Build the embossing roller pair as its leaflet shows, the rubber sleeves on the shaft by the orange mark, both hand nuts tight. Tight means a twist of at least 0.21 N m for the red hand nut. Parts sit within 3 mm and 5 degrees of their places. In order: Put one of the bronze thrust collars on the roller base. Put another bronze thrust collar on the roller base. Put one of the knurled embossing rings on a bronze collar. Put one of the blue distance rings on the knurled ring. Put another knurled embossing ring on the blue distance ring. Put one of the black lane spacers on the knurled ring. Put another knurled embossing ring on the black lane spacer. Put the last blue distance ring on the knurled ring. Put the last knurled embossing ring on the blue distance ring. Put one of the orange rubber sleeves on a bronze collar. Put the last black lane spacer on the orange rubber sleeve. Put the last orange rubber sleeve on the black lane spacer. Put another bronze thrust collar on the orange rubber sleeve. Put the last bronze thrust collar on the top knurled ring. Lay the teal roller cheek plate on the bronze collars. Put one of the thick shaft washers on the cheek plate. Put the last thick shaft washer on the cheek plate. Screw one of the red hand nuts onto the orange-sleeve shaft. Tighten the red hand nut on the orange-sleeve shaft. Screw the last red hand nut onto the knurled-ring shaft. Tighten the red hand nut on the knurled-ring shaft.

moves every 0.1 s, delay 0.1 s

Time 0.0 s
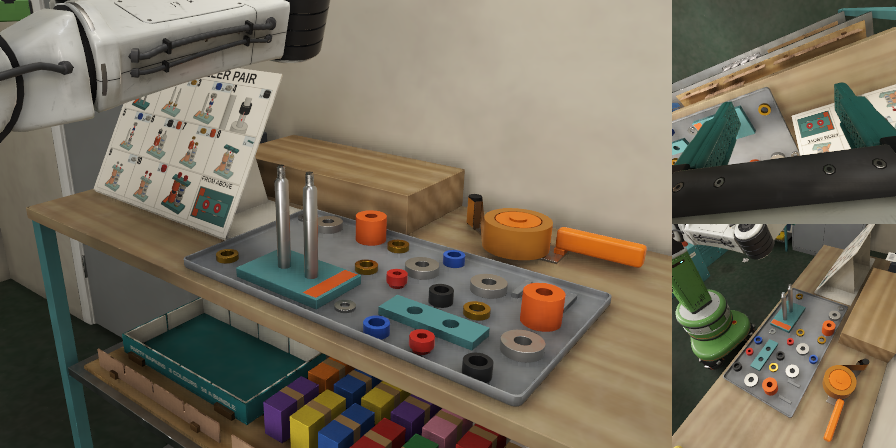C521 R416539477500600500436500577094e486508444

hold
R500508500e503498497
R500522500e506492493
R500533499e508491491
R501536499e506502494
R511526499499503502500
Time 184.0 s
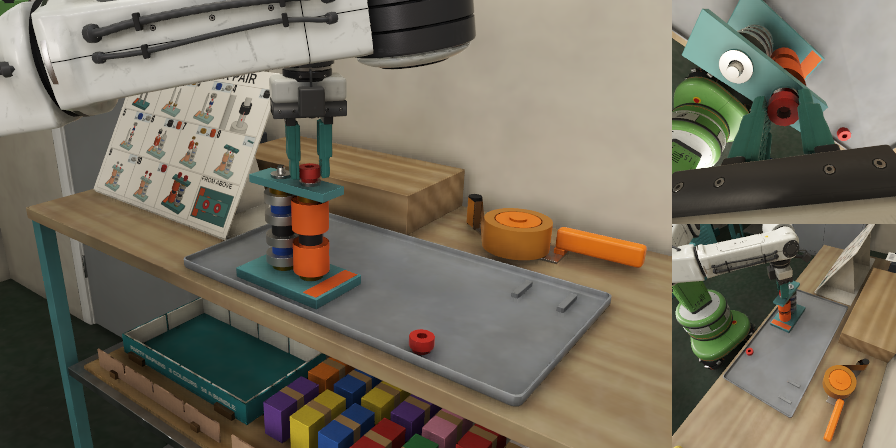C521 R492562461500600500600500496029e514501381

R500500500500558500500
R500500500500558500500
R500499500500558500500
R500499500500558500500
R500499500500558500500
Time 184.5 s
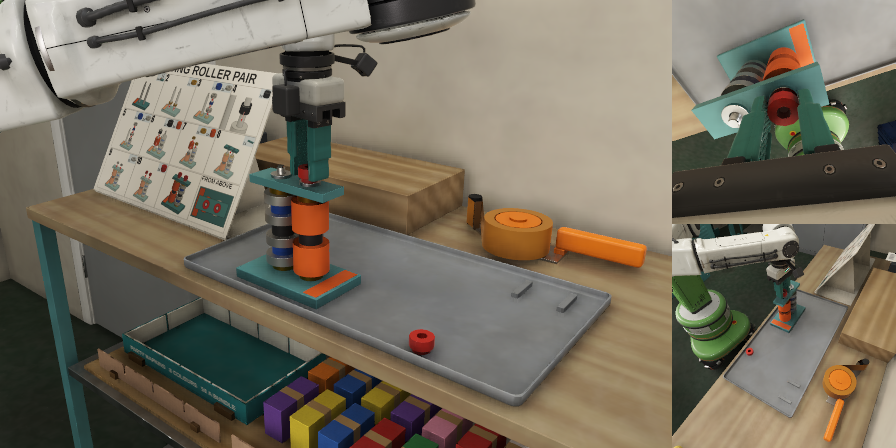C521 R492562461500600500548500412029e512496381

R500500500500558500500
R500500500500554500500
R500500500500536500500
hold
hold
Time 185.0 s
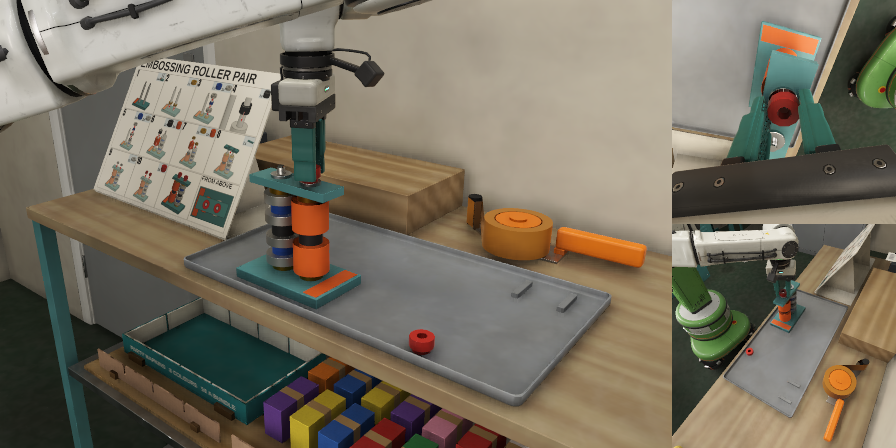C521 R492562461500600500468500405029e511491381

hold
R499499500500501500514
R499499500500501500509
hold
hold
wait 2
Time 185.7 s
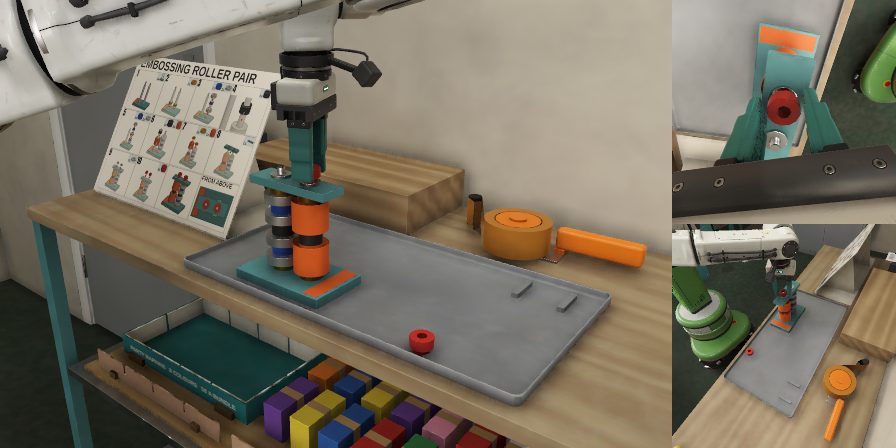C521 R492562461500600500467500405038e511491381

hold
hold
R501488499500499500500e500499497
R503477497500496500500e498492494
R511479487500490500500e499494483
R520491476500483500500
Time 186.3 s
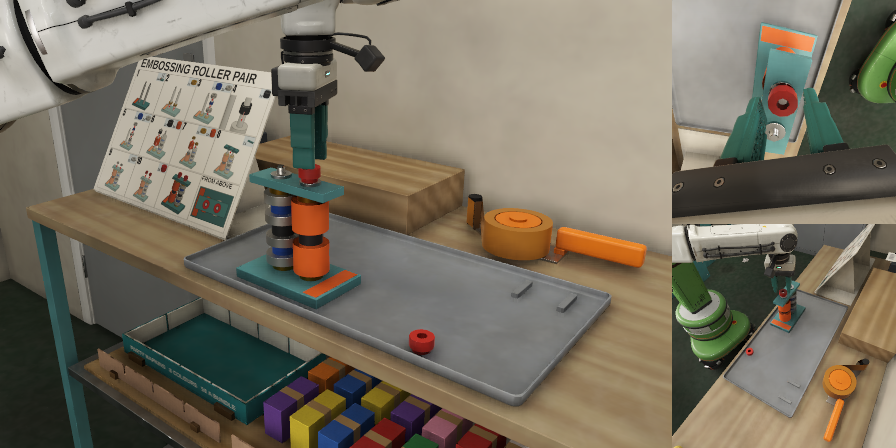C521 R494555459500600500474500403038e511489378

R528508465500474500500
R532521460500466500500
R533530459500462500500
R533533460500460500504
R532535461500458500500
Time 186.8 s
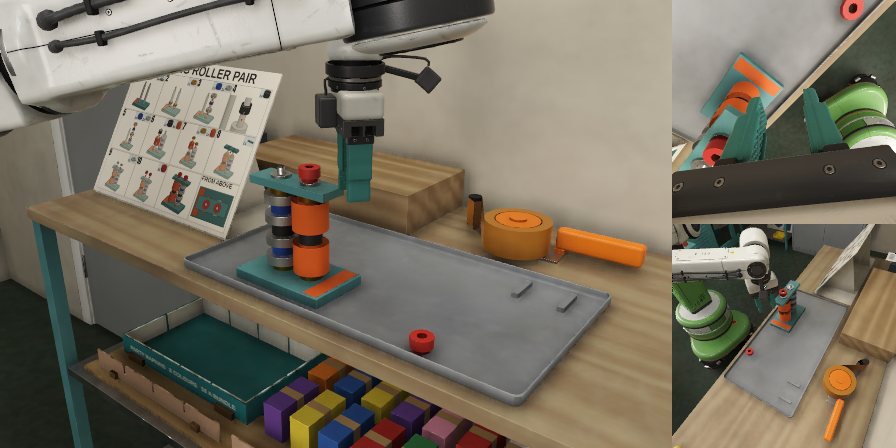C521 R510566438500600500533500406038e511500356

R531537462500459500500
R530538463500462499500
R528538466500466499500
R522533473500475500500
R515525482500484500500
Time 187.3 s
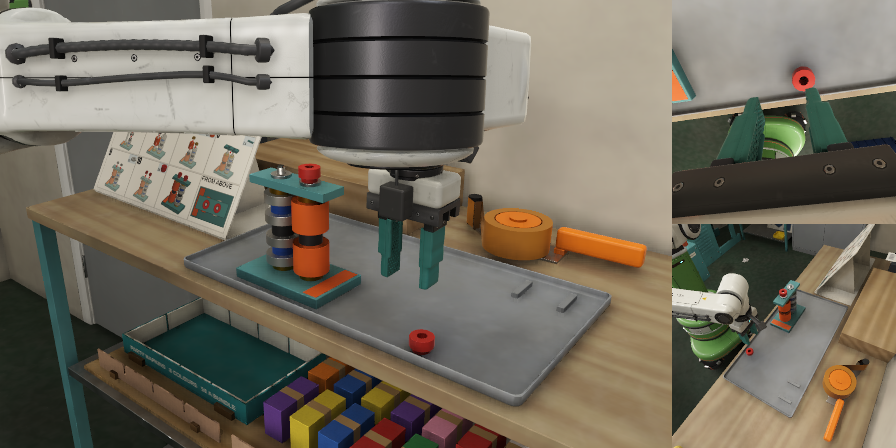C521 R523584421500600500581500441042e508511342

R507513491500492499500
R502504497
hold
hold
hold
R500511500
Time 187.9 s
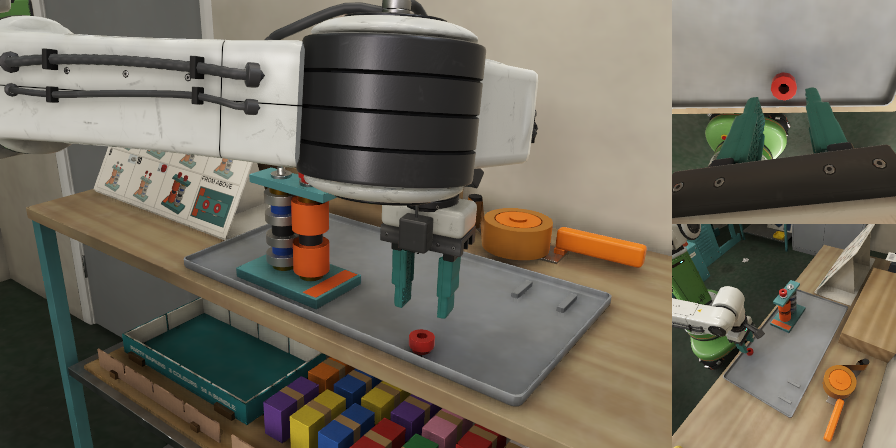C521 R526589418500600500587500450042e507515339

R500522500
R500527500
R500523501
R500518500
R500511500
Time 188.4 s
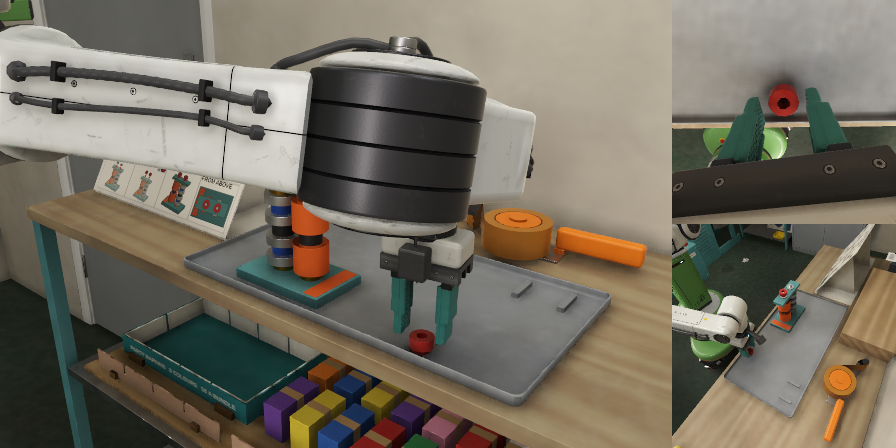C521 R526600418500600500586500450042e507521340

hold
R500501500
hold
R500500500500500500477
hold
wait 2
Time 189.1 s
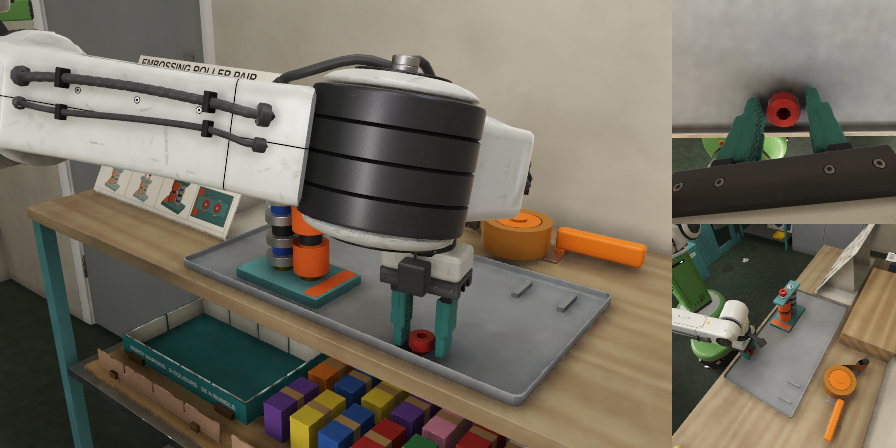C521 R526602418500600500586500450042e507522340

hold
hold
hold
hold
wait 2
R498487501500496500500
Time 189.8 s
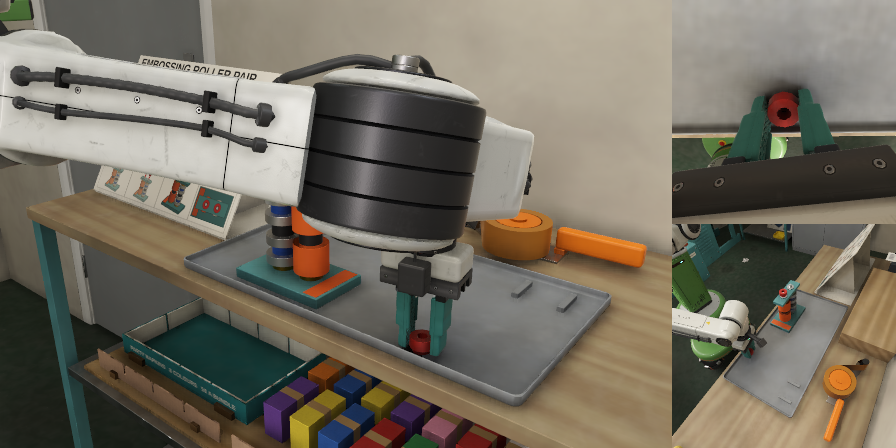C521 R526602418500600500586500450029e507522340

R496475504500491500500
R490464511500478500500
R484459519500465500500
R481459521500458500500
R481463521500456501500e505485517
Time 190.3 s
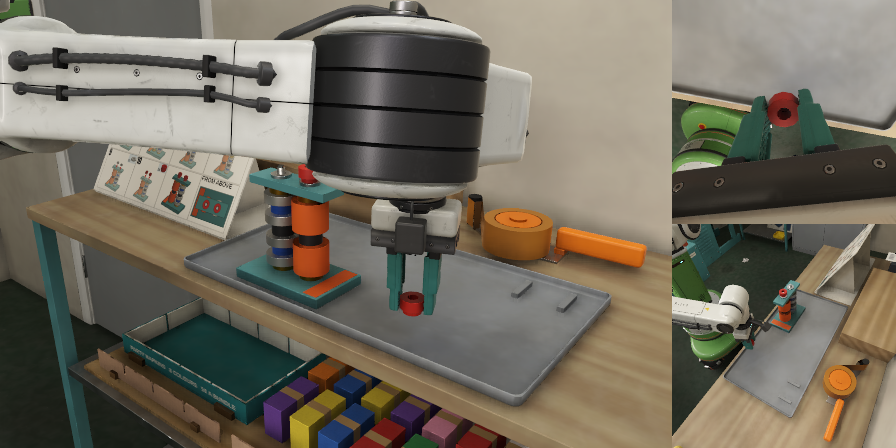C521 R521586423501600500599499486029e509511344

R482467521500456501500
R482470521500456500500
R482471520500456500500
R482472520500456500500
R482473520500455500500
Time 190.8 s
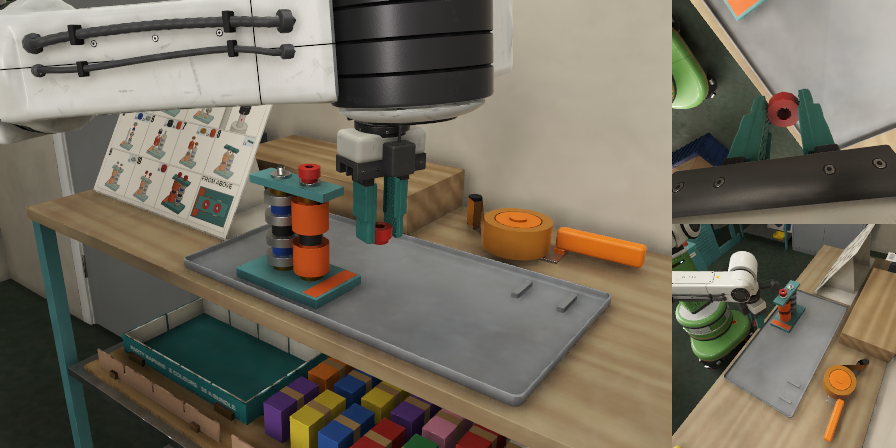C521 R512570434500600500578500562029e511504353

R482475520500455500500
R481476521500456500500
R480476522500456500500
R479477523500456500500
R478478524500456500500
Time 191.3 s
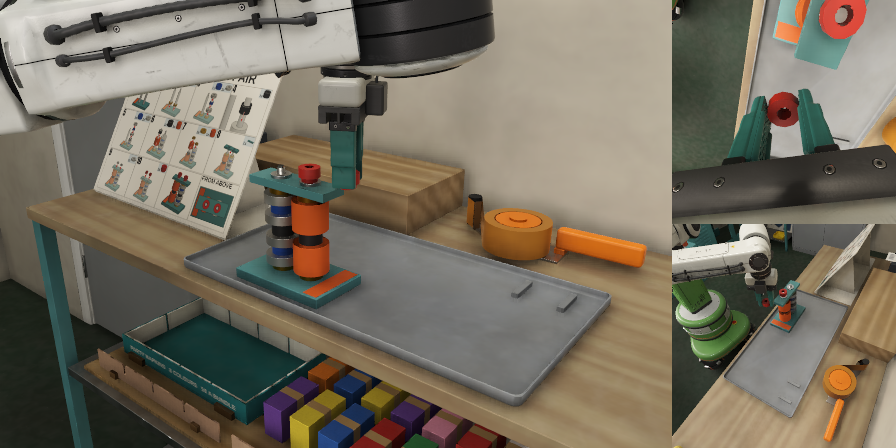C521 R502556446500600500508500600029e513499365

R477480526500456500500
R475482528500456500500
R471488532500456500500
R469494535500457500500
R473502531500465500500
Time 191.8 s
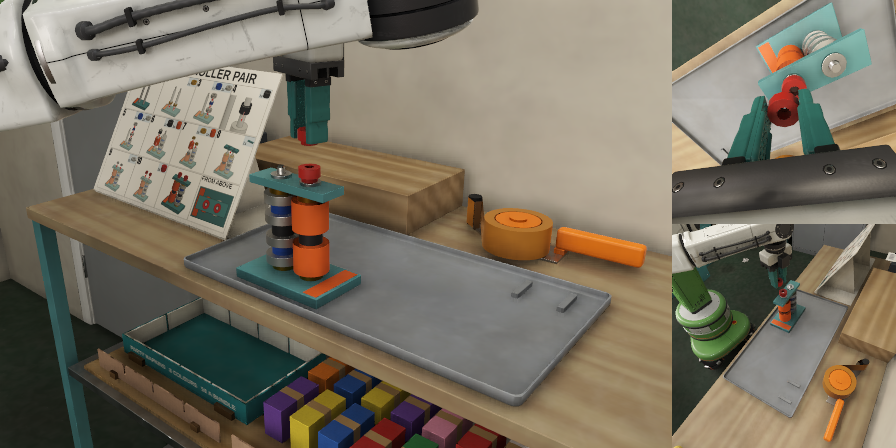C521 R488548461500600500433500574029e513498385

R480508522500476500500
R489507512501488500500
hold
R499500500500499500500
hold
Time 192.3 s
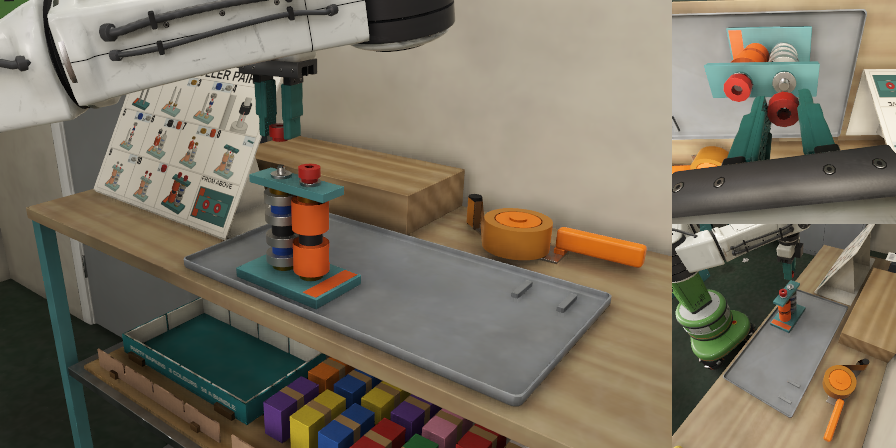C521 R482550470500600500414500551029e512500393

hold
R500510499
R500519499
R500519500
R500513500
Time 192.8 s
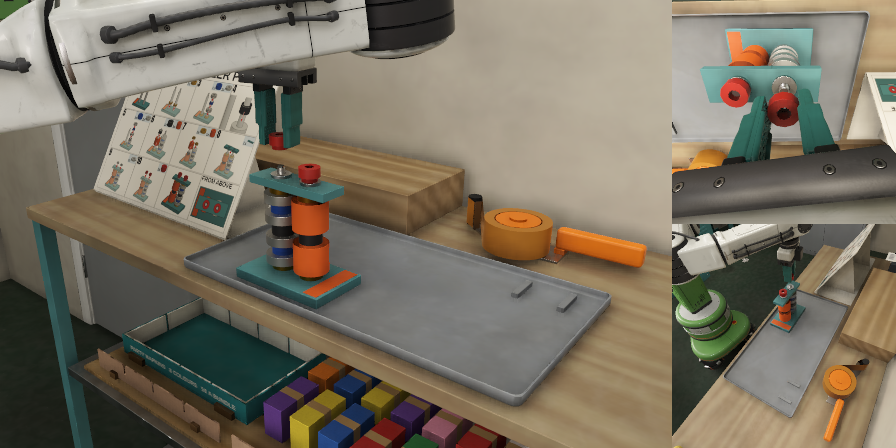C521 R481555469500600500414500550029e512503393

R500508500
R500505500
R500504500
R500504500
R500504500
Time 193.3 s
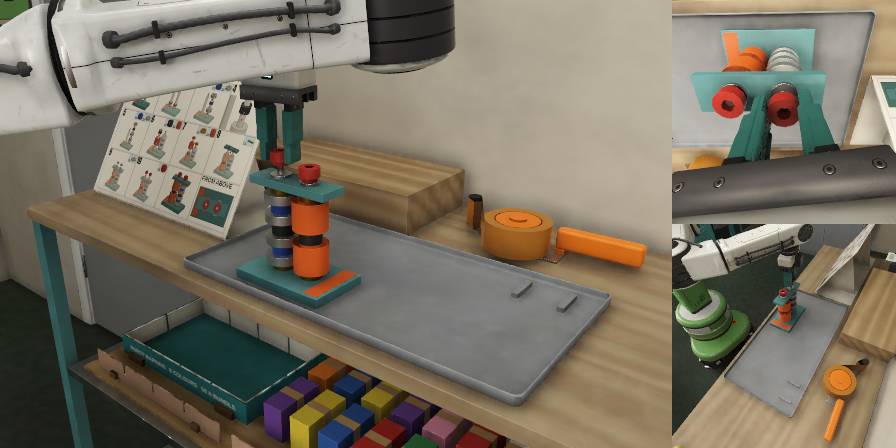C521 R482559470500600500414500550029e513505393

R500504500
hold
R500501500
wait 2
R500501500500525500500
R500501500500549500500
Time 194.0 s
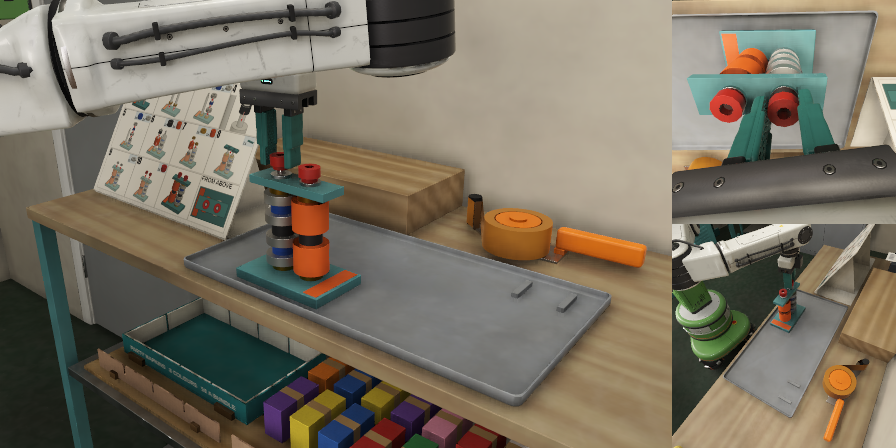C521 R481560469500600500415500553029e513505393

R500501500500559500500
R500501500500560500500
R500501500500561500500
R500501500500561500500
R500501500500561500500
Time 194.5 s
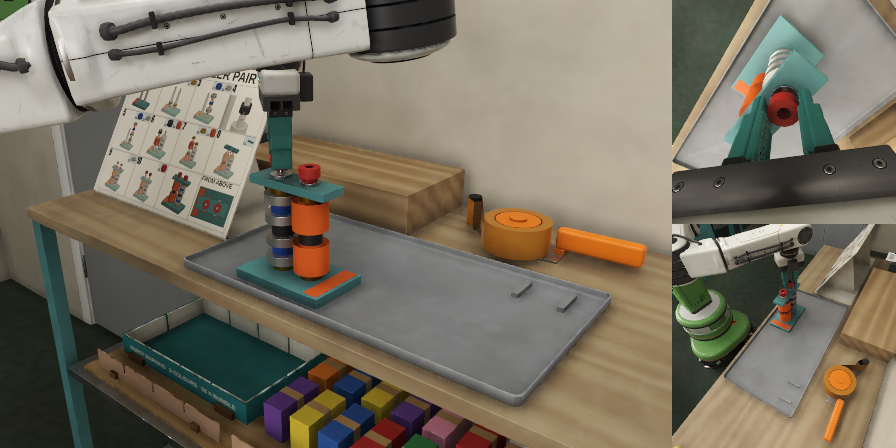C521 R481560470500600500506500600029e512501393

R500501500500561500500
R500501500500560500500
R500501500500560500500
R500501500500561500500
R500501500500561500500
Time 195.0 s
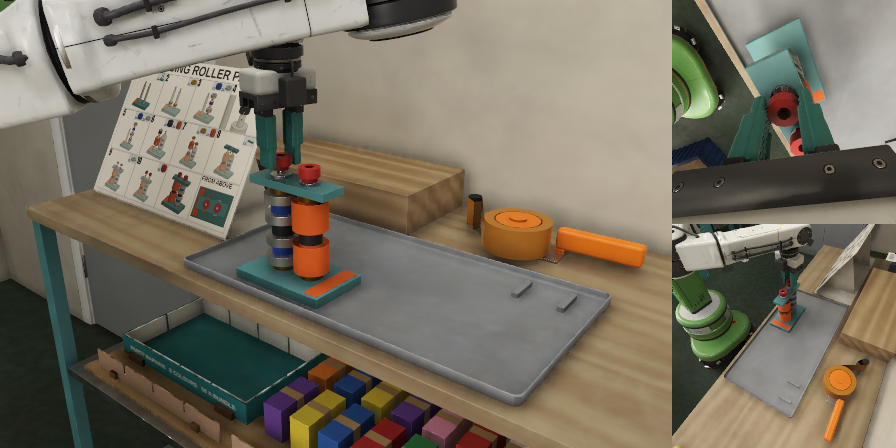C521 R481560470500600500591500540029e511496393

R500501499500561500500
R500501499500561500500e498493499
R500501499499560500500
R500501500499560500500
R500501500500561500500
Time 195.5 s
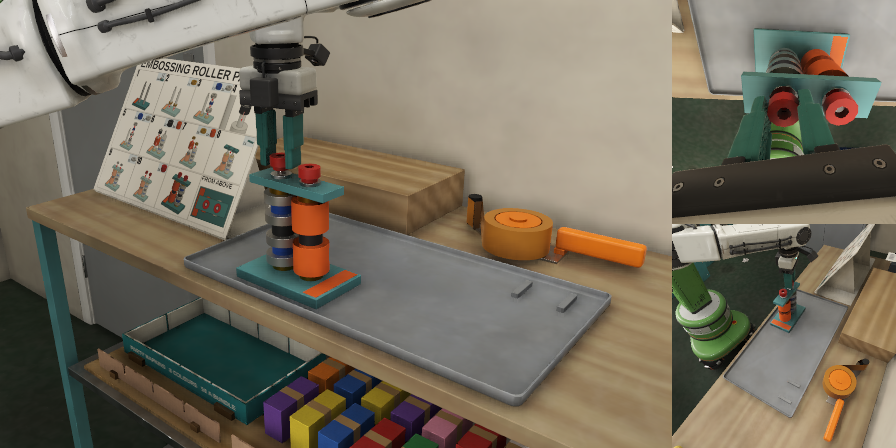C521 R482561470500600500584500446029e510492393

R500501500500561500500
R500501500500560500500
R500501500500560501500
R500501500500560501500
R500501500500560500500
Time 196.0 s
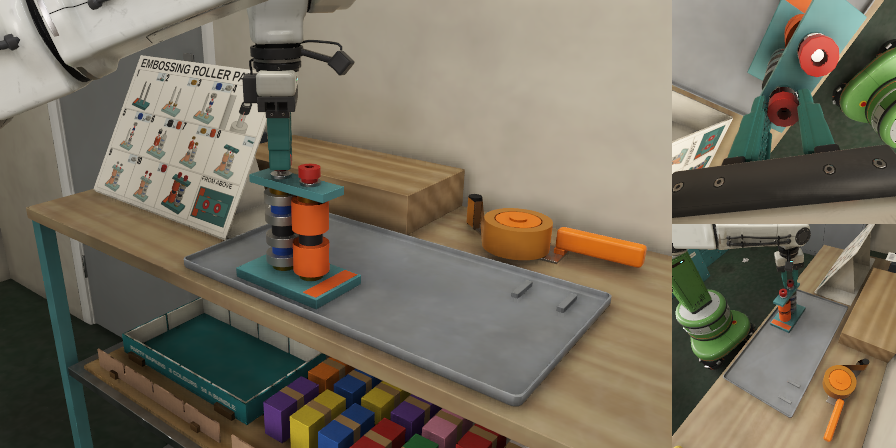C521 R482561470500600500479500402029e507483393

R500501500499560500500
R500501500500556500515
R500501500500536500509
hold
hold
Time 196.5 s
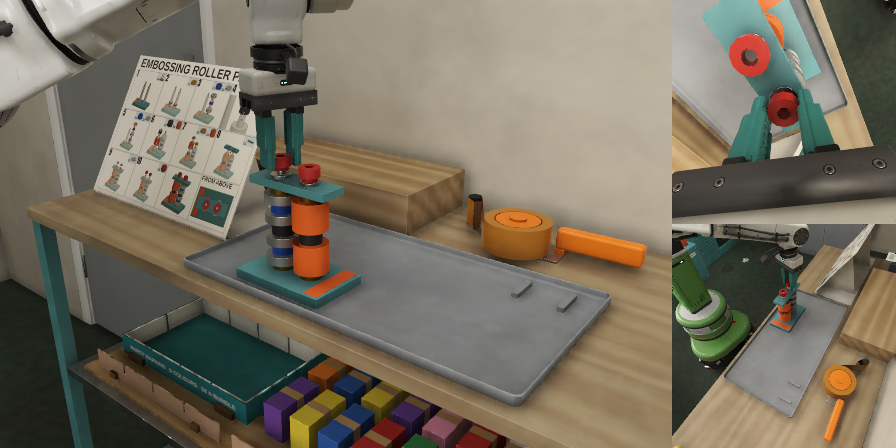C521 R481561469500600500412500453029e504477394

R500500500500500500500
hold
hold
hold
R499499500500475500500e509521499
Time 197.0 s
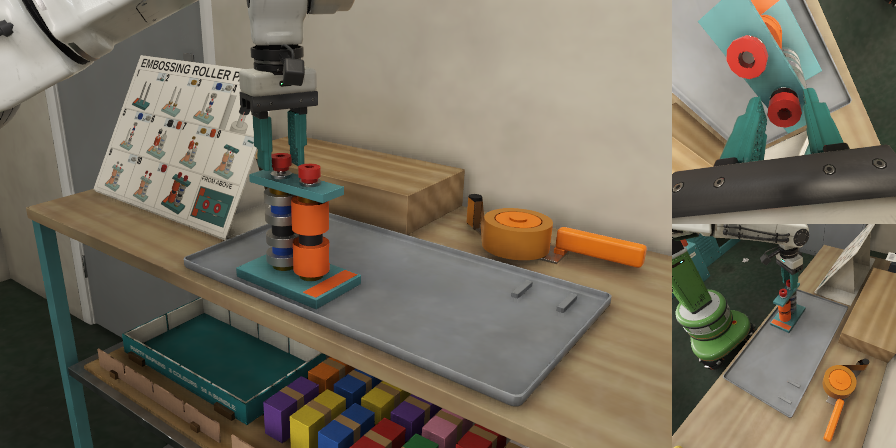C521 R482561470500600500412500453038e504477394

R499499500500450500500
R501499500500440500500
R500499500500439500500
R500500500500439500500
R499500500500439500500
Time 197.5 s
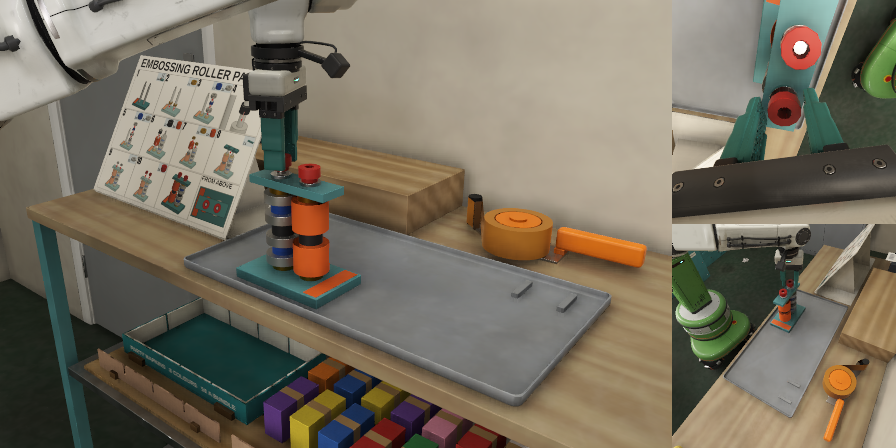C521 R482561470500600500494500400038e509488393

R499499500500438500500
R500500499500438500500
R500500500501439500500
R500500500501439500500
R500500500500439500500
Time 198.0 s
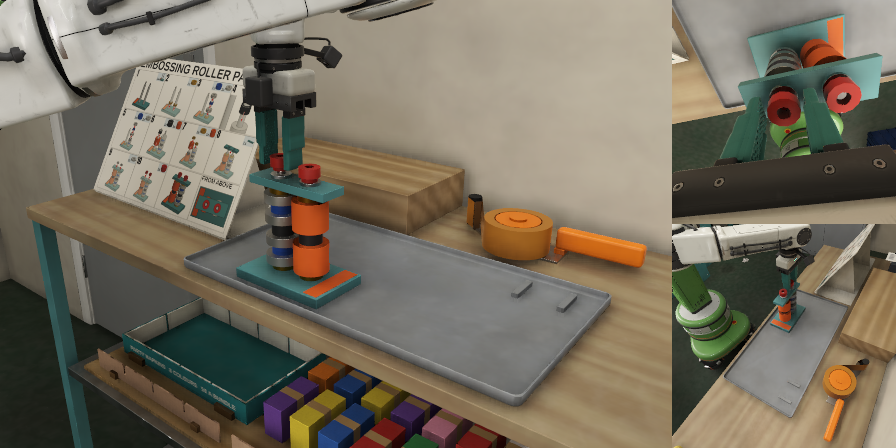C521 R481561470500600500587500451038e511495393

R500500500500439500500
R500499500500439500500
R500500500501439500500
R499500500500440500500
R499500499500441500500e501505500
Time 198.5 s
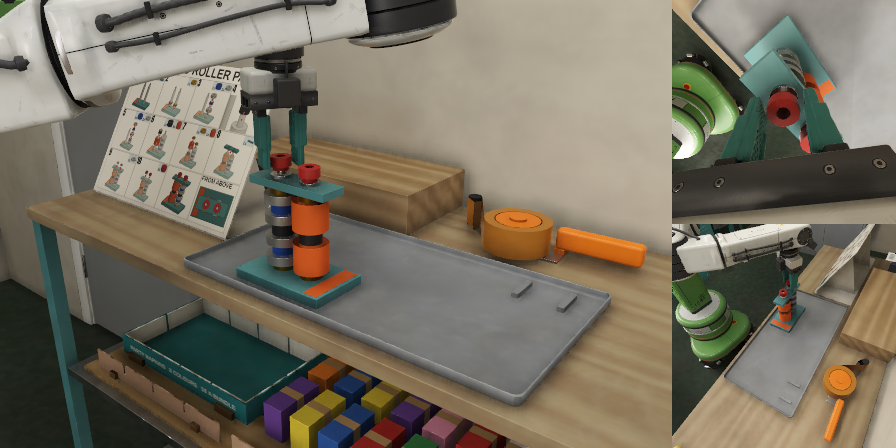C521 R481561470500600500582500557038e512500393

R500500500500440500500
R501500500500439500500
R500499500500439500500
R499499500501439500500
R500500500500439500500
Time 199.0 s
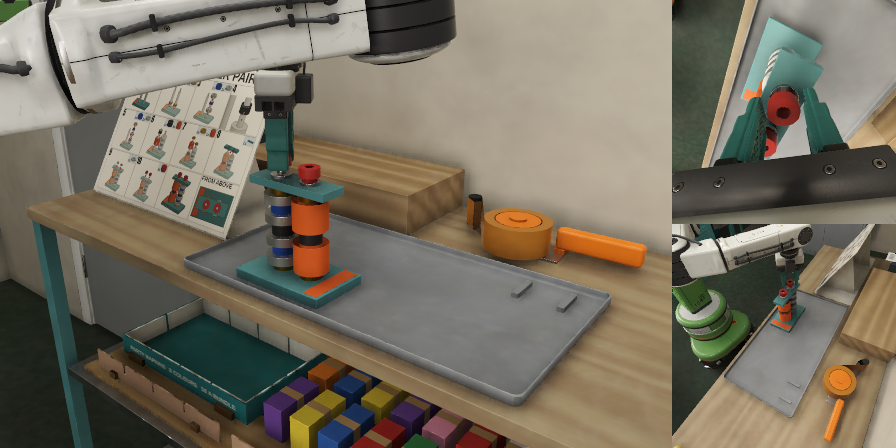C521 R481561470500600500486500599038e513503393

R500500500500439500500
R499500500500439500500
R500500499500439500500
R500500500500439500500
R500499500500441500481
